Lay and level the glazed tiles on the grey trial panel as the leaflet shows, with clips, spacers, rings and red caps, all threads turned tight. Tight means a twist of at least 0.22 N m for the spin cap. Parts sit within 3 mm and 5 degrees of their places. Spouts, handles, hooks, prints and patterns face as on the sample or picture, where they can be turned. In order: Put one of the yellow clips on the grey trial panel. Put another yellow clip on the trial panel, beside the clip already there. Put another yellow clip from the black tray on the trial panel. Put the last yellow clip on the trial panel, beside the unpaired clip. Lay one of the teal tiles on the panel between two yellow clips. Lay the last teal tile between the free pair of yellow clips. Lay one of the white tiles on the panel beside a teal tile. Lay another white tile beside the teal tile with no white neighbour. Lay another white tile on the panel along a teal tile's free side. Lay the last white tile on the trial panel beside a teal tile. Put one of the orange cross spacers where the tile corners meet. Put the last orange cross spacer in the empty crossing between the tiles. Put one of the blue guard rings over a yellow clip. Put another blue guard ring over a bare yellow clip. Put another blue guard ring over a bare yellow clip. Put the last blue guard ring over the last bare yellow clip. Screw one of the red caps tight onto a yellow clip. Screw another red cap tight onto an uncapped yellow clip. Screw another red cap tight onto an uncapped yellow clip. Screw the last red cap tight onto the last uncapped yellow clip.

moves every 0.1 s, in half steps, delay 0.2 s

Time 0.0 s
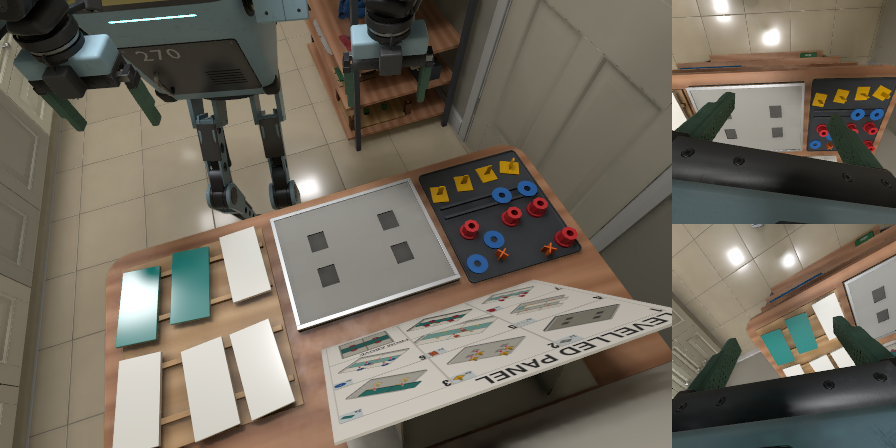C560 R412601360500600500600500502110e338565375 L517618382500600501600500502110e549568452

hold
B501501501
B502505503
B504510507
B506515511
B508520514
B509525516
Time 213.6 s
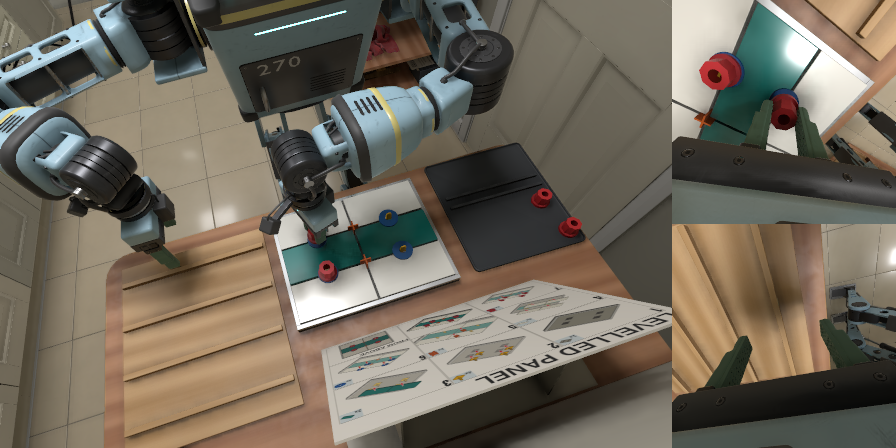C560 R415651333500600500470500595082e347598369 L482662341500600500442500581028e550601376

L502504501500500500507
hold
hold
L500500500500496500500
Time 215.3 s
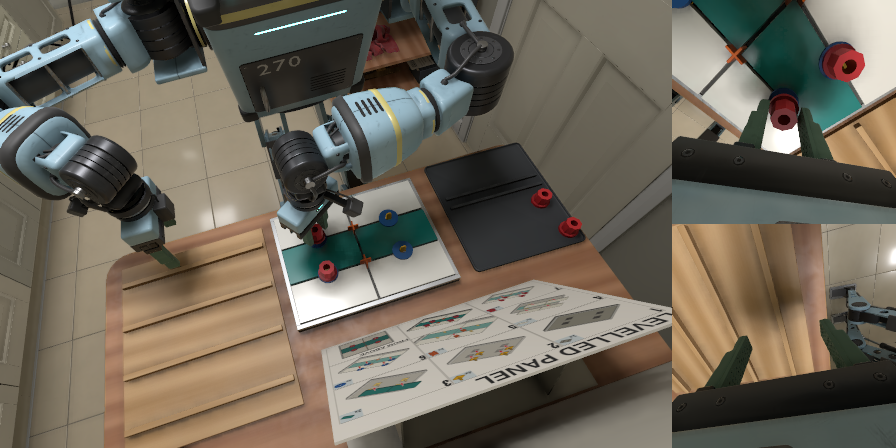C560 R415651333500600500470500595082e347598369 L482663341500600500459500409035e550601376

L500500500502380501500e500500500
L500500500502380501500
L500498500500380500500
L500500500499380502500e502502501
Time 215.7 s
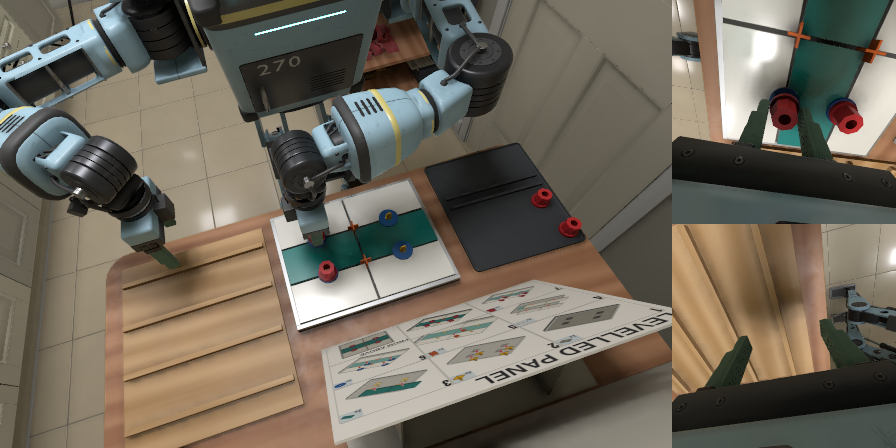C560 R415651333500600500470500595082e347598369 L482663341500600500534500406035e550602376

L500500500499380502500
L500500500502380501500
L500500500502380501500e500500500
L501500498499380502500
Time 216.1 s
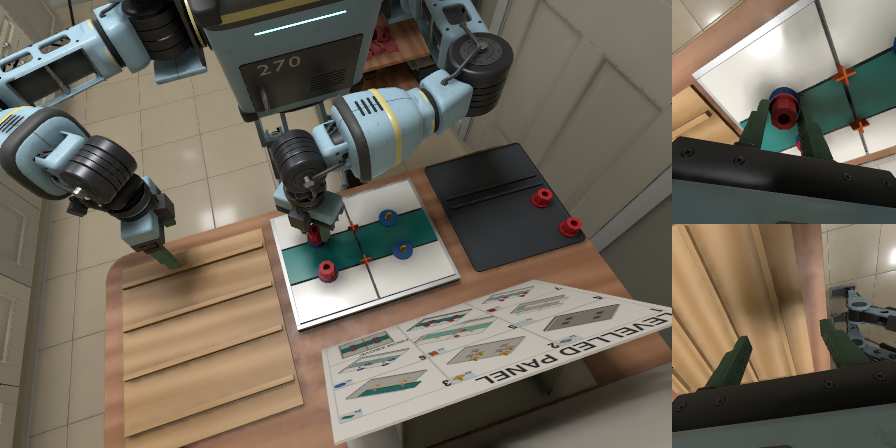C560 R415651333500600500470500595082e347598369 L482663341500600499598500478035e550603376

L500500500499380502500
L500498500501380502500e500502500
L500500500502384501500
L500500500502394501500
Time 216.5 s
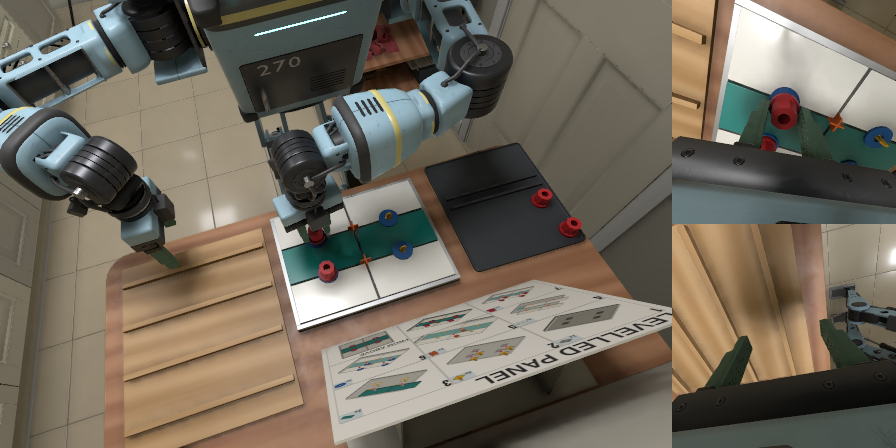C560 R415651333500600500470500595082e347598369 L482663341500600499585500553035e550603376

L499500502500414500500
L502500501500450500500e502496501
L500500500500482500500
hold
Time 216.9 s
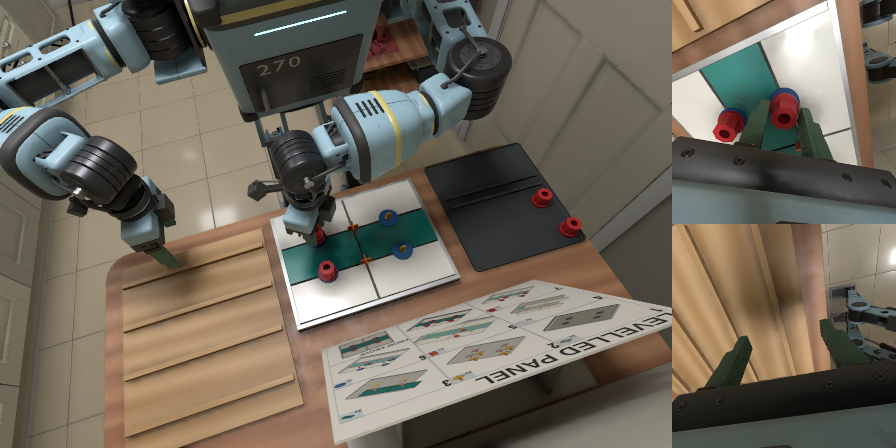C560 R415651333500600500470500595082e347598369 L482662341500600500520500598035e550603376

L500502500500500500500
L500500500500500500465
hold
hold
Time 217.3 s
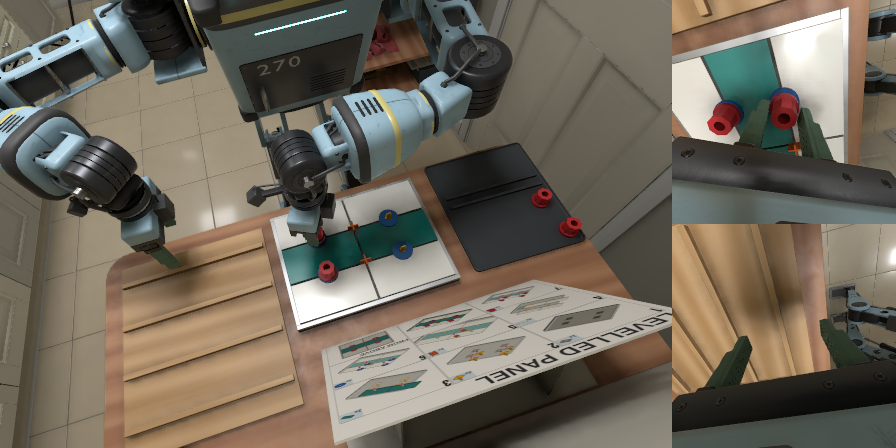C560 R415651333500600500470500595082e347598369 L482663341500600500516500599034e550603376

hold
L500500500500506500500
L500500500500534500500
L500500500500568500500
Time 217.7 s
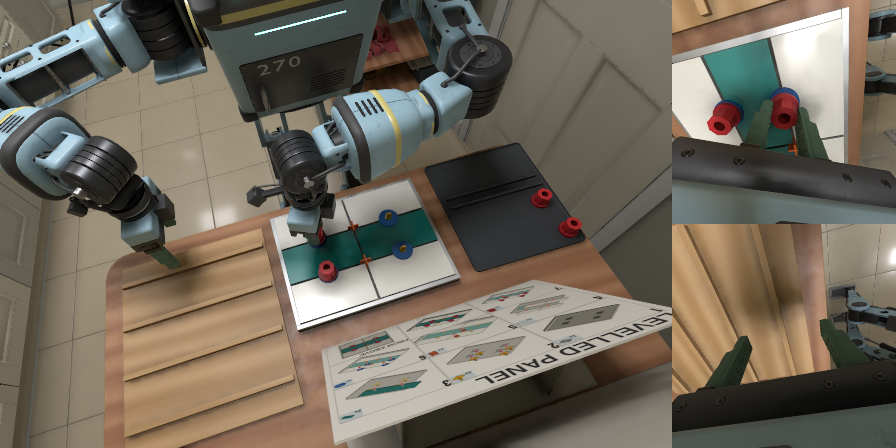C560 R415651333500600500470500595082e347598369 L482663341500600500517500599028e550603376

L500500500500596500500
L500500500500612500500e502494501
L500500500498618499500
L499500502499620498500
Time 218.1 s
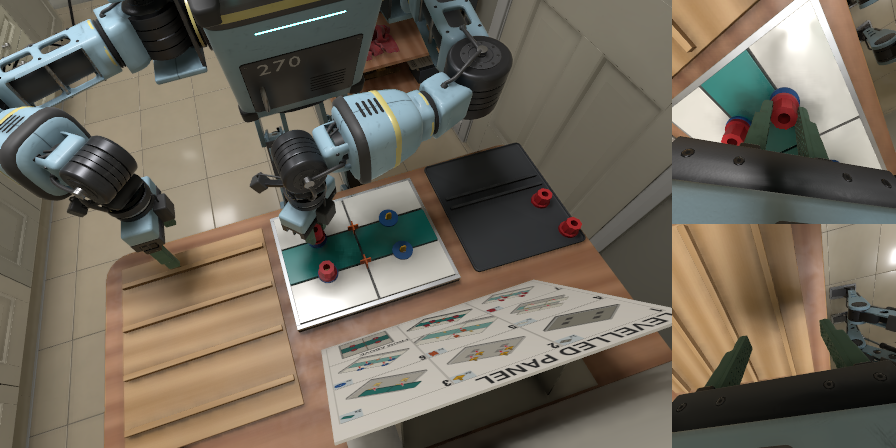C560 R415651333500600500470500595082e347598369 L482663341500600500558500582028e550603376

L500500500499620498500e498494499
L500500500501620498500
L500500500500620500500
L500500500498622499500e499496498
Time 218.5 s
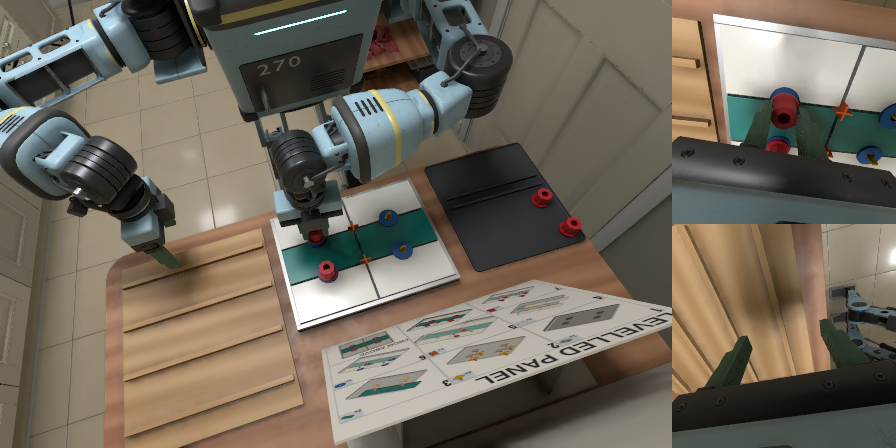C560 R415651333500600500470500595082e347598369 L482663341500600500600500497028e550602376

L500500500498620499500
L500500500499620498500
L500500500499620498500e501494502
L500500500498620499500
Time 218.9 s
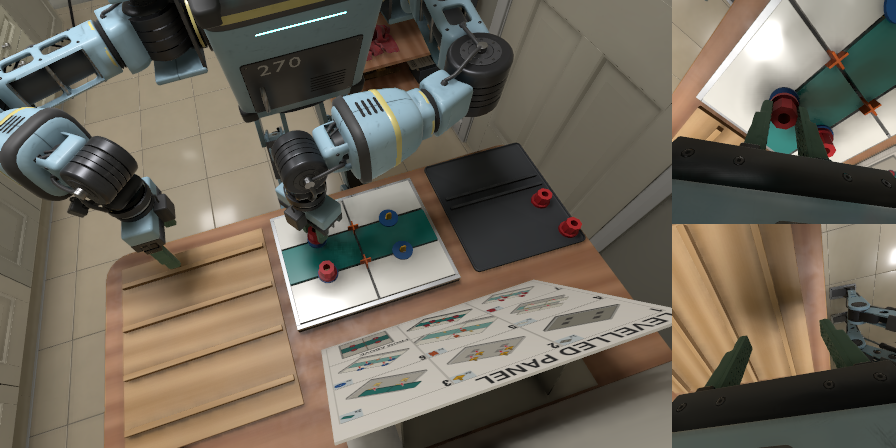C560 R415651333500600500470500595082e347598369 L482663341500600500561500421028e550602376

L500500500498620499500
L500500500498620499500e501496498
L500500500498620499500
L500500500498620499500
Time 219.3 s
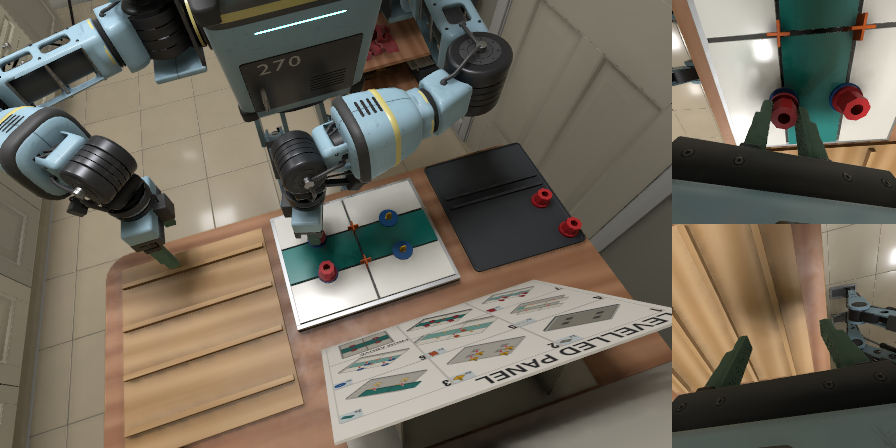C560 R415651333500600500470500595082e347598369 L482663341500600500477500403028e550601376

L501500498498620499500e500498500
L501502498500620500500
L500500500498620499500e500496500
L500500500498620499500
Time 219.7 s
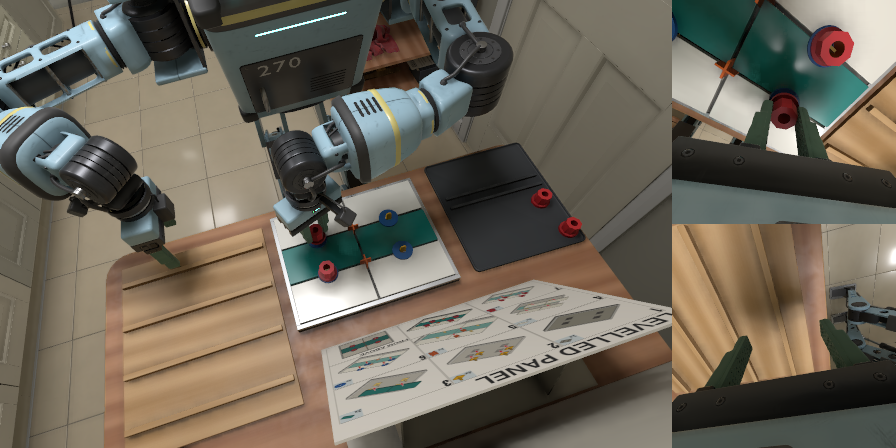C560 R415651333500600500470500595082e347598369 L482663341500600500410500456028e550601376

L500500500498620499500
L500500500500618500500e500498500
L498500499500606500500
L498500499500586500500
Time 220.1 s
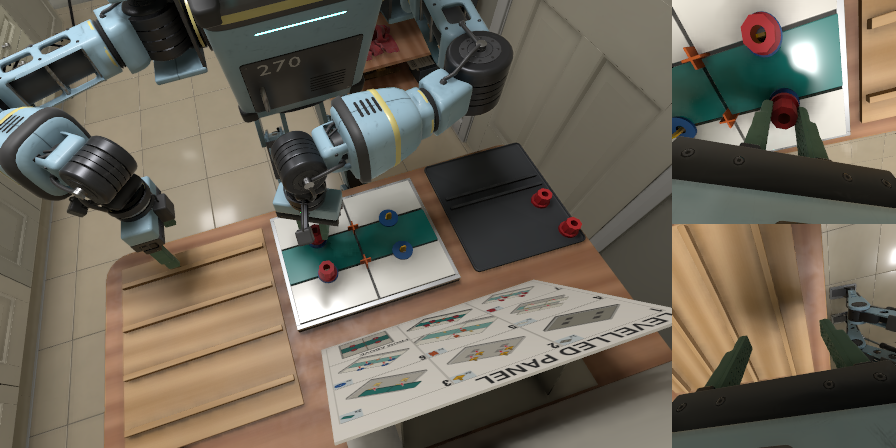C560 R415651333500600500470500595082e347598369 L482663341500600500409501542028e550601376

L500500500500550500500
L500500500499518502500
hold
hold
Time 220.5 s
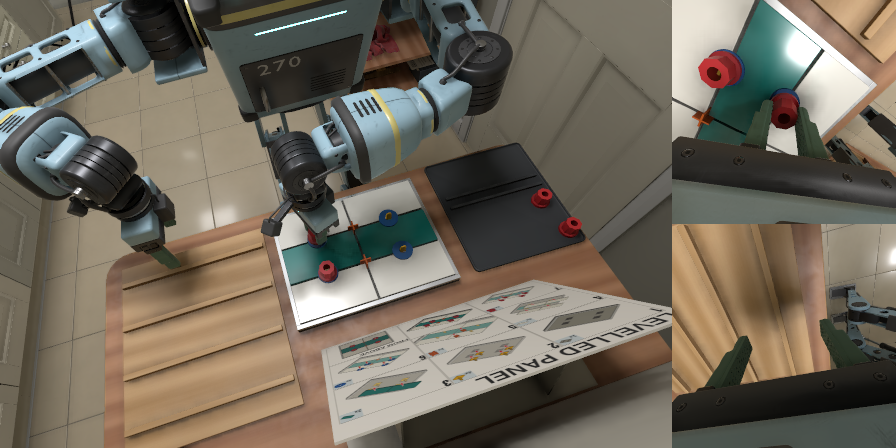C560 R415651333500600500470500595082e347598369 L482663341501600500442500581028e550601376

L498500499500500500510
L498500499500500500507
hold
hold
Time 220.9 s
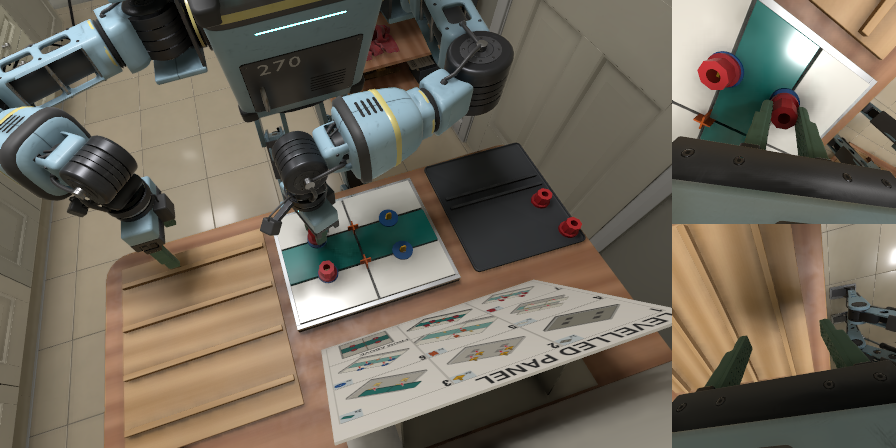C560 R415651333500600500470500595082e347598369 L482663341500600500442500582037e550601376

L502500501500494500500
L500500500500466500500e500494500
L500500500500432500500
L500500500500404500500
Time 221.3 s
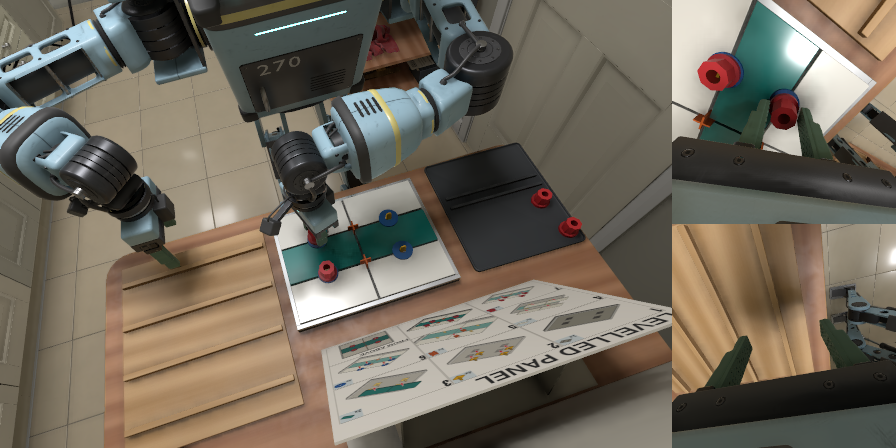C560 R415651333500600500470500595082e347598369 L482663341500600500438500579035e550601376

L500500500501388502500e502500501
L500500500501382502500
L500500500500382500500
L500500500500380500500e498500499
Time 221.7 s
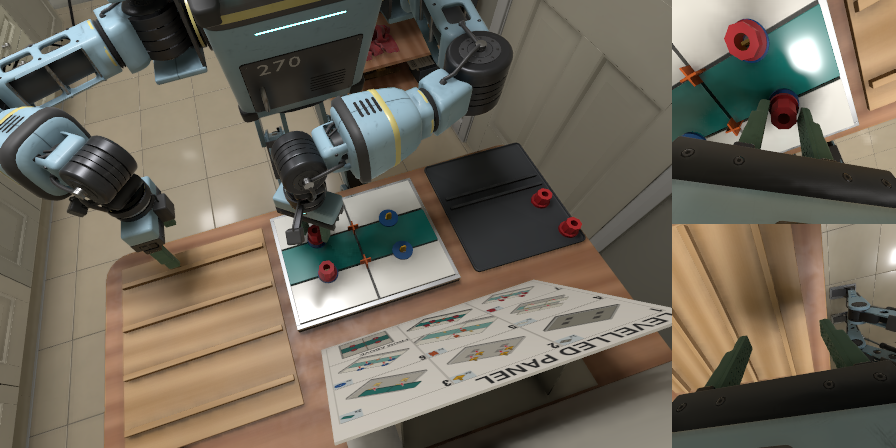C560 R415651333500600500470500595082e347598369 L482663341500600500402500518035e550601376

L500500500502380501500
L500500500502380501500
L500500500502380501500e500500500
L500500500500380500500
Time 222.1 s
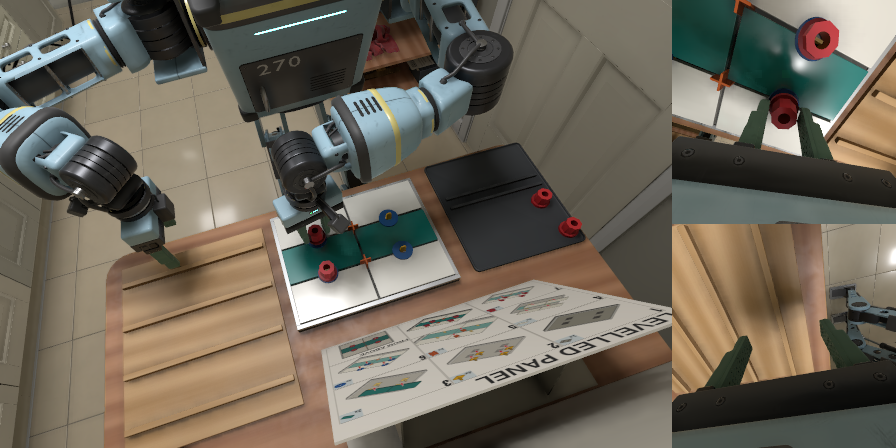C560 R415651333500600500470500595082e347598369 L482663341500600500424500435035e550602376

L500500500500380500500
L499500502499380502500e502502501
L500500500499380502500
L502500499502380501500e500498500
